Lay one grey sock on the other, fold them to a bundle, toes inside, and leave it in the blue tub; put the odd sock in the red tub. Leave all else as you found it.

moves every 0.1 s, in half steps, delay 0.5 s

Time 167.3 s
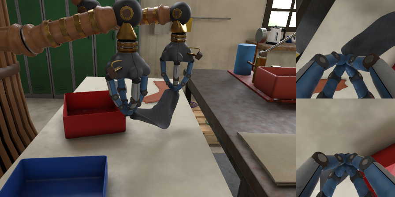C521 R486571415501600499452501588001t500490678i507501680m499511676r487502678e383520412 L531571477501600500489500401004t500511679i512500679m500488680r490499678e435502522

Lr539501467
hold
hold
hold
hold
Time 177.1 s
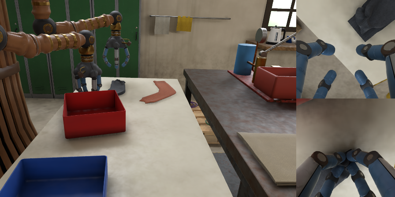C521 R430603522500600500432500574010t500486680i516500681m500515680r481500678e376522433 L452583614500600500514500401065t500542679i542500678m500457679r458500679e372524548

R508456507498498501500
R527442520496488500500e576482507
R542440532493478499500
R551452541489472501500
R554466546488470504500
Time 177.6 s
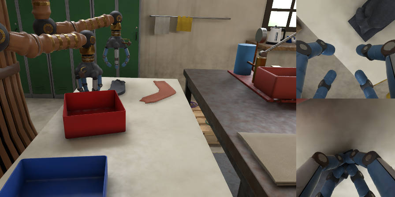C521 R430602522500600500432500574003t500490678i511497677m499513678r484502677e377522433 L452583614500600500514500401065t500542679i542500678m500457679r458500679e372524548

R552478549490470503500
R546488552491470505500
R539502556491470505500
R536516558491472505500 L496498497
R530532552493476504500
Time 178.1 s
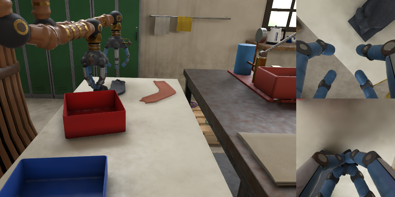C521 R440589530501600493421505561003t500490678i511498678m499513678r484501677e403513440 L452583614500600500514500401065t500542679i542500678m500457679r458500679e371524548

R525540541495480503500
R512540523498486501500
R505534509502492499500
R500520500
R498506496
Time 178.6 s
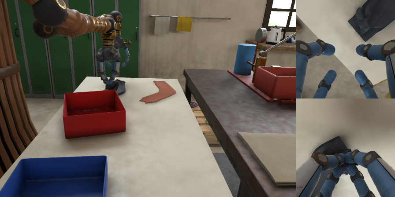C521 R452590545499598482407506536003t500490678i511498678m499513678r484501677e419496464 L452583614500600500514500401065t500542679i542500678m500457679r458500679e371524548

hold
hold
hold
hold
hold
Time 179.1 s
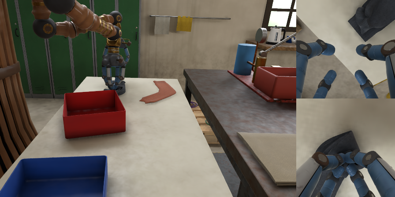C521 R455599550500598480404505528003t500490678i511498678m499513678r484501677e419492474 L452583614500600500514500401065t500542679i542500678m500457679r458500679e371524548

R498500501t500525482i467502474m501465473r532499477
R500500504t500508492i486502488m501484487r516499490
R502498512t500490500i507502499m501505498r498499500
R504496520t500486501i513502502m501512501r492499503
R507492530t500485502i515503503m500513502r490499503
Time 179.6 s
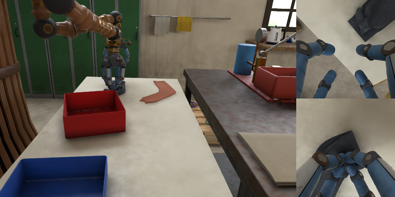C521 R455599550500598480404506528003t500490678i511498678m499513678r484501677e419492473 L452583614500600500514500401065t500542679i542500678m500457679r458500679e371524548

R507484535m500511503
R507468530t500498500i504500501m500504501r497500501
R505452518t500502500i499500500m500499500 L497498495
R508444493t500502499i498500499m500497499r503500499 L502504478
R511440469t500501500i499500500m500499500r501500500 L509512461
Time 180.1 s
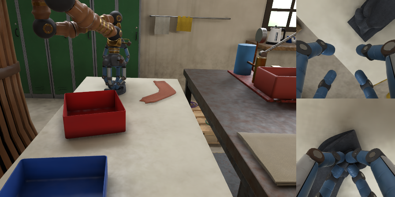C521 R456599554500598480404505528022t500479679i519499678m500520678r479500678e418487481 L452583614500600500514500401065t500542679i542500678m500457679r458500679e371524548

R520452439504500500500 L513520448
R530470416507500501500 L517526439
R536486401508500502500 L515530440
R538494398508500502500 L513530448
R540500397510500501500 L508530464
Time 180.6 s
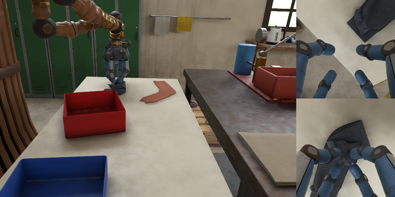C521 R459588558500598480404506528030t500475679i525500679m500525679r475500679e422486477 L452584611500600500514500401065t500542679i542500678m500457679r458500679e369524547

R538502398509500500500 L502528478
R525502428506500499500 L499518489
R509500470 L498506496
hold
R498500501498500501500
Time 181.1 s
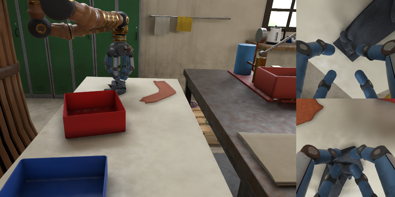C521 R468582535500599489404503528031t500475679i525500679m500525679r475500679e423500446 L457592597500600500514501401065t500542679i542500678m500457679r458500679e365523546

R497498499
hold
hold
hold
R498498496 L498498496
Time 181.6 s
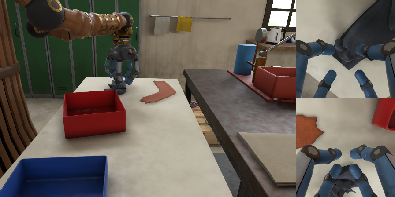C521 R473582523500600493404502528031t500475679i525500679m500525679r475500679e421503438 L457596595500600500514500401065t500542679i542500678m500457679r458500679e365523546

hold
hold
R515500456504500500500 L496512500
R532500412509500500500 L492526502t500496500i496500500m500504500r504500500
R539500395509500500500 L494530501
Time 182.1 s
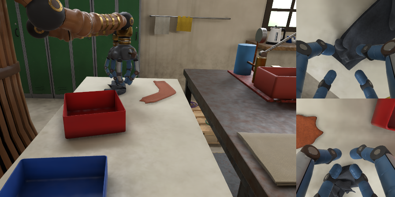C521 R473582523500600493404502528031t500475679i525500679m500525679r475500679e421503438 L457595595500600500514500401065t500542679i542500678m500457679r458500679e365523546

R536500399507500501500 L496528500500500500500t500496500m500505500r504500500
R532500412 L496520500t500496500i496500500m500505500r504500500
R529500428500500500500 L497512499t500496500m500505500r504500500
R522498445 L497506499t500496500i496500500m500505500r504500500
R514500458 L498504496t500497500i496500500m500505500r504500500
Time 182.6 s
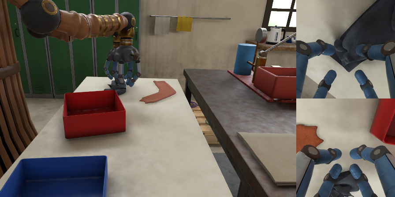C521 R478582511500600497404501528031t500475679i525500679m500525679r475500679e416507427 L457600595500600500514500401061t500540679i541500678m500459679r459500679e365523546

R507500478 L497504495t500497501m500505500r504500500
R501498493 L496504493t500497501i496500500m500505500r505500500
L496504493t500497501i496500500m500505500r505500500
L496504493t500497501i496500501m500505500r505500500
L498504492t500497501i496500500m500505500r505500500
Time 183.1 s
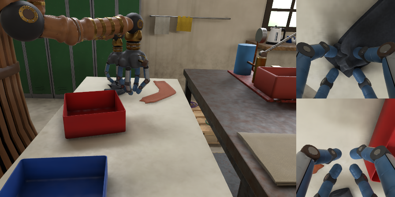C521 R486582491500600500404500528031t500475679i525500679m500525679r475500679e412509417 L456603595500600499514499401047t500533678i535500678m500466679r465500679e365523546

L498504492t500497501i495500500m500505500r505500500
L497504495t500497501i495500500m500506500r505500500
L497504495t500497501i495500500m500506500r505500500
L496504493t500497501i495500500m500506500r505500500
L496504493t500497501i495501500m500506500r505500500
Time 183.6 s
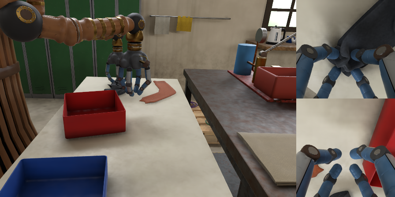C521 R487583489500600500404500528031t500475679i525500679m500525679r475500679e412509417 L457603593500600499514499401033t500527678i530500679m500473679r472500679e364523545

L497506495t500497501i495501500m500507499r506500500
L497506495t500496501i495501500m500507499r506500500
L498506492t500502501i494501500m500507499r506500500
L498506492t500503500i494501499m500507499r507500499
Li496501499m500508498r508501498
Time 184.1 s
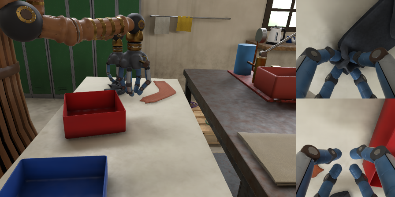C521 R487583489500600500404500528031t500475679i525500679m500525679r475500679e412509417 L457603591500600499514499401019t500519678i523499679m500481680r479500679e364523545

Li499501499m500504498r508500499
L496504497t500495498i489500495m500512493r511500494
L497498495t500484492i473500484m500528482r526500482
L498478492t500475484i460500471m499541468r539499468
L499454485502502499500t500473481i458499467m500543464r542499464
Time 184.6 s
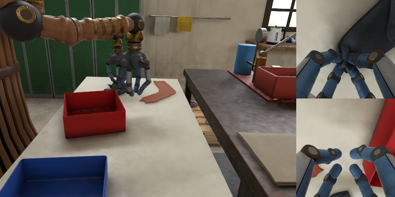C521 R487583489500600500404500528031t500475679i525500679m500525679r475500679e412509417 L457603590500600500514500401012t500517678i519499680m500486681r484500680e363523545

L502438465512508493500i459499468r542499465
L501438447521512489500t500474482
L503450442525514487500
L504464441526516486500
L505474443526516486500
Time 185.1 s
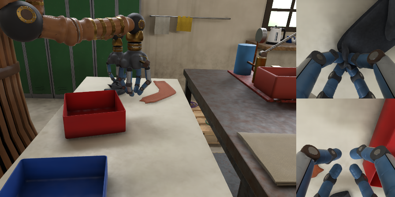C521 R487583489500600499404500528031t500475679i525500679m500525679r475500679e412509417 L457600589500600500514500401007t500516677i516501679m500489679r488501680e362523545

L505480443527516488500
L504486444529514487500
L498492442529514487500
L489496442528516489500
L483500443528514489500
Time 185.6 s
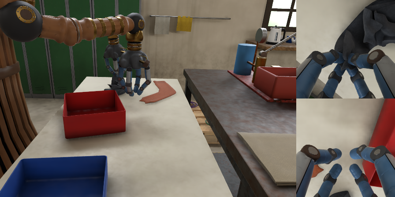C521 R487582489500600500404500528031t500475679i525500679m500525679r475500679e412509417 L459587576512597520503520402007t500516677i515501679m500489679r488501679e346520543

L479508441528514489500
L479516441529514491500
L480526445527510492500
L482536453524508494500
L487538468516506496500
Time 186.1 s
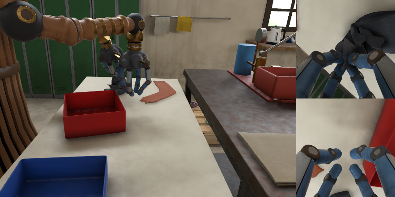C521 R487582489500600499404500528031t500475679i525500679m500525679r475500679e412509417 L459584562526587542493545411006t500516677i515501679m499490679r488501679e336517545

L492536481508504498500
L495522491504502498500
hold
hold
hold
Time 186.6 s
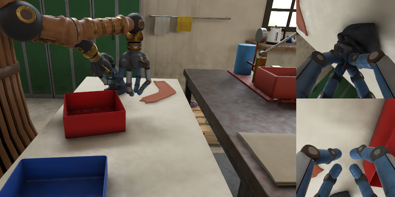C521 R487583489500600500404500528031t500475679i525500679m500525679r475500679e412509417 L455590548537572559489566426006t500516677i515501678m499490679r488501679e335517547

hold
hold
R498500501 L498500501
L499502503
hold
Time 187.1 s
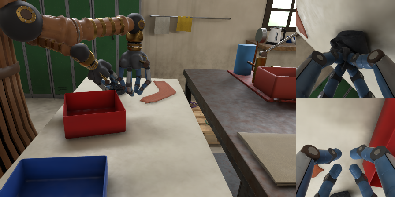C521 R487582489500600500404500528031t500475679i525500679m500525679r475500679e412509417 L454594546539570560489569428006t500516677i515501678m499490679r488501679e336517547

R498498501
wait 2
Rt500495500i505500500m500505500r495500500 L496498497t500477484i464499472m501538469r537499469
Rt500489500i511500500m500511500r489500500 L496498493t500489493i480499486m501519485r519499485
Rt500485500i515500500m500515500r484500500 L494500485t500504500i501499498m501495497r496499497
Rt500483500i517500500m500518500r482500500 L492498477t500509502i509499501m501486500r488499500
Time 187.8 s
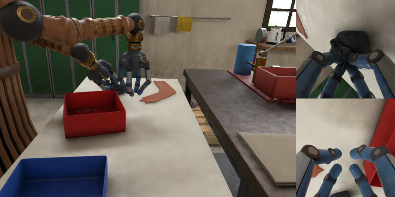C521 R487583490500600500404500528031t500475679i525500679m500525679r475500679e412509417 L454594547539570560489568428006t500516677i515501678m499490679r488501679e336517547

Rt500483500i518500500m500518500r482500500 L490492469t500511503i510500501m501485501r487499501
Rt500483500i519500500m500518500r482500500 L489484463i510500501m501487502
Rt500483500i519500500m500518500r482500500 L489470467t500502501i504500501m500496501r497500501
Rt500483500i518500500m500518500r482500500 L492458481t500499500i500500501
Rt500483500i518500500m500518500r482500500 L504454516497500504500i498500500m500502500r501500500
R497498504t500483500i518500500m500519500r481500500 L515458549492500507500
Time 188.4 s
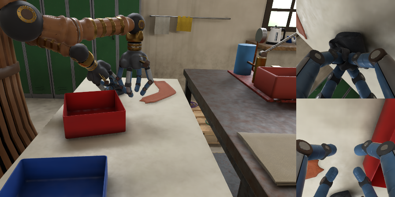C521 R487583490500600500404500528067t500456679i542500679m500543679r457500679e412509417 L453594543539570560489568428021t500522678i520500678m500481678r481500678e336517546

R489500522500504500500t500483500i518500500m500519500r481500500 L524472578485500510500
R479500541500510500500t500486500i515500500m500515500r485500500 L528486594478500514500
R476500552500522500500m500511499r491500499 L530492598473500517500
R476500552500530500500m500508499 L530494593469500519500
R477500546500534500500m500502499 L527496588469500519500
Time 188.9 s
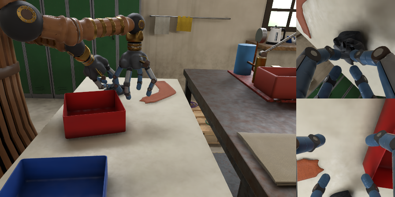C521 R487583490500600500404500528123t500428679i571500679m500570679r430500679e412509418 L453585541538571559488567427031t500525679i525500679m500475679r475500679e334517546

R479500541502536499500 L527496583471500518500
R480500538502536499500m500499500 L527498583469498519500
R480500535500534500500i501500499 L526498586469498519500
R482500535499534498500 L528496590470500521500
R484500534501534497500 L531498595472500520500
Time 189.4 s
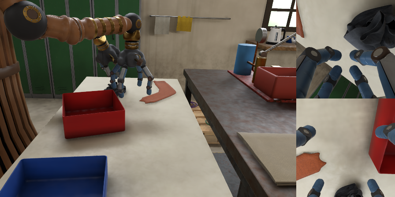C521 R482583501499600499411500545159t500412679i588500679m500590679r412500679e413509425 L460582565525588539479545413030t500525679i525500679m500475679r475500679e340519544

R481500533502534499500 L532498597475500516500
R483498532500536500500i501501500 L529498596480500513500
R483498532500536500500i502501500 L525496584490498507500
R483498532502534499500i501501500 L519496569
R482498530502534499500 L514496551503500501500
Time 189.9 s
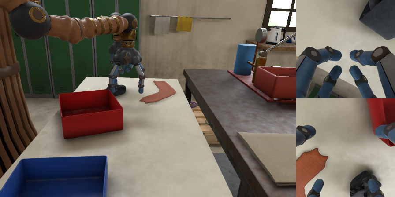C521 R477583512500600499431500573158t500412679i588499679m500589678r411500679e412509432 L468583589508599512473514405030t500525679i525500679m500475679r475500679e368523546

R482500530500534500500 L509496538
R483500532500534500500i500499500 L506498520
R483498532500534500500 L500500504
R481498533502534499500
R480500535502534499500
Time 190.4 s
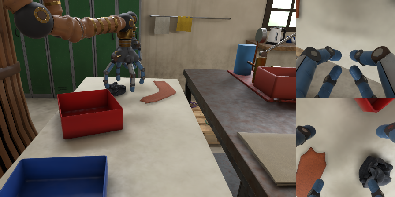C521 R473584522500600500460500592158t500412679i589500679m500589678r411500679e411509438 L475583612500600499473499404030t500525679i525500679m500475679r475500679e391522553

R480500538500534500500
R479498541500534500500
R477500546500534500500
R476500552502532499500
R472500558502522499500
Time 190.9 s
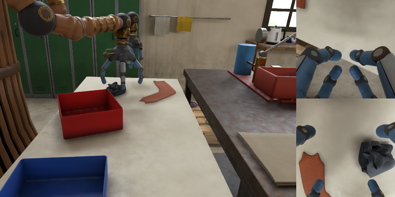C521 R469584531500600500493500600158t500412679i589500679m500589678r411500679e410508446 L477583616500600500473500404030t500525679i525500679m500475679r475500679e393522554

R470500557
R476498549502502499500
R482498535
R489496517
hold
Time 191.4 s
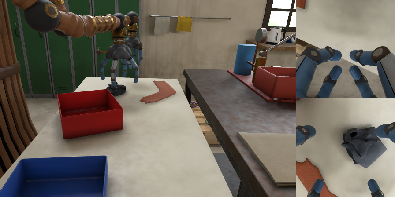C521 R464584543499600499523501597158t500412679i589500679m500589678r411500679e411506454 L477583616500600500473500404030t500525679i525500679m500475679r475500679e393522553

hold
hold
hold
hold
R495518491
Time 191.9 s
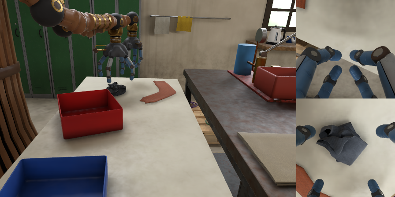C521 R459584555500600500527500596158t500412679i589500679m500589678r411500679e412502462 L477583616500600500473500404030t500525679i525500679m500475679r475500679e392522553

R493536483
R493546483
R496548488
R496550493
R498544496
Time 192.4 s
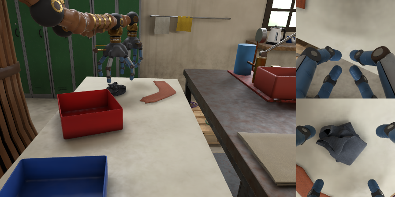C521 R458586554500600500527500596158t500412679i589500679m500589678r411500679e411502462 L476583616500600500473500404030t500525679i525500679m500475679r475500679e392522553

R499534498
R499522498
R497510499
hold
hold
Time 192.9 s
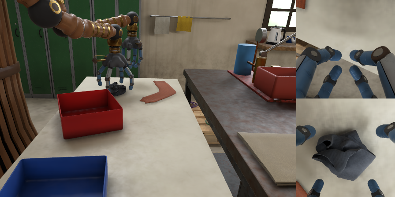C521 R458600552499600500527501596158t500411679i589500679m500589678r411500679e410503463 L476583615500600500473500404030t500525679i525500679m500475679r475500679e392522553

R498498496499500498500
hold
Rt500505499i494500500m500493500r506500500 Lt500505500i505500500m500495500r495500500
Rt500511499i488500500m500488500r512500500 Lt500511500i511500500m500489500r490500500
Rt500511500i487500500m500487500r512500500 Lt500513500i514500500m500486500r487500500
Rt500507500i487500500m500487500r512500500 Lr490500500
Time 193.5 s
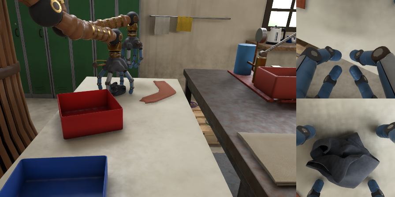C521 R458603552500600500527500596158t500411679i589500679m500589678r411500679e410502464 L476583615500600500473500404030t500525679i525500679m500475679r475500679e392522553

Rt500504500i487500500m500487500r512500500
R497498499t500504500i488500500m500487500r512500500
Rt500506500i488500500m500488500r512500500
Rt500509500i488500500m500488500r512500500
Rt500512500i488500500m500488500r512500500
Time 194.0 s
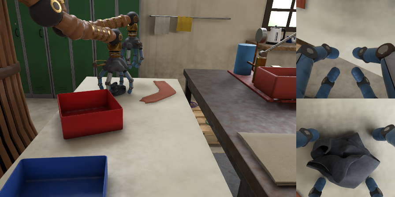C521 R458603552500600499527500596135t500422679i577500679m500577678r423500679e410502464 L477583615500600500473500404053t500537679i536500679m500464679r465500679e392522553

Rt500512500i488500500m500489500r512500500
Rt500512500i490500500m500490500r510500500
Rt500512500i495500500m500496500r505500500
Rt500508500i500501500m499500500r501500500
Rt500510497i483500495m500483495r518500495
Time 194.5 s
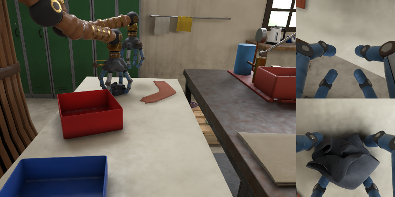C521 R458603552500600499527500596107t500432679i559500679m500558679r441500679e410502464 L476583615500600500473500404059t500539679i539500679m500461679r461500679e392522553

Rt500520492i465500486m500465486r535500486
Rt500528488i457500479m500457479r543500479
Rt500519493i473500487m500473487r526500487
Rt500505500i492501499m500492499r507501499
Rt500497504i500503504m501500504r499502504
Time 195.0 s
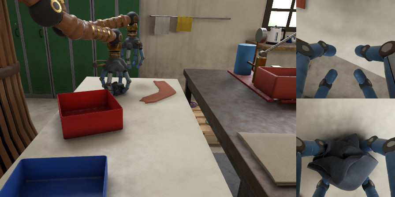C521 R458603552500600499527500596080t500449679i548500679m500549679r452500679e410502464 L476583615500600500473500404059t500539679i539500679m500461679r461500679e392522553

Rt500495504i503503505m501504505r496501505
Rt500495504i504503504m501504504r495501505
Rt500496503i504502503m501504503r495501504
Ri504501503m500503503r496501503
Rt500499501m500502502r497500502
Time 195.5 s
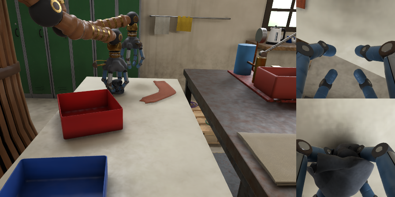C521 R458603552500600499527500596030t500470672i519497670m499520670r481499670e410502464 L476583615500600500473500404059t500539679i539500679m500461679r461500679e392522553

Rt500499501i502501502m500502502r497500502
hold
Ri501500501
hold
R499486498
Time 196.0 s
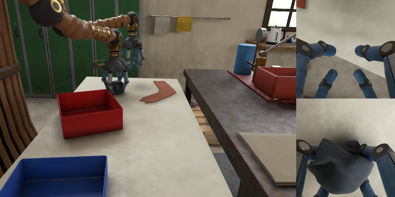C521 R458603552500600499527501596046t500463678i527500677m500528677r473500677e410502464 L477583615500600500473500404059t500539679i539500679m500461679r461500679e392522553

R498464496i501500500
R498438496r499500500
R497416495m500501500
R496406484500502500500 L507498487
R496404468t500499500 L523500472
R497412447498504501500e497516456 L541502453
R496428425499506503500 L555502438
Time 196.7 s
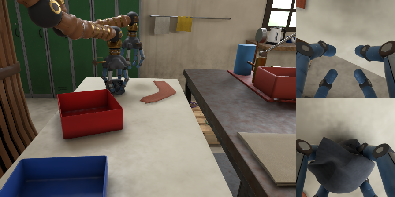C521 R458596552501600500527500596047t500463678i529500678m500529678r472500678e410504461 L477583616500600500473500404059t500539679i539500679m500461679r461500679e392522553

R495448407499506503500 L564502429
R493468399498504501500 L565504426
R493486395496504502500 L563506427
R492496393496506502500 L565504426
R494498392497508499500 L566504428
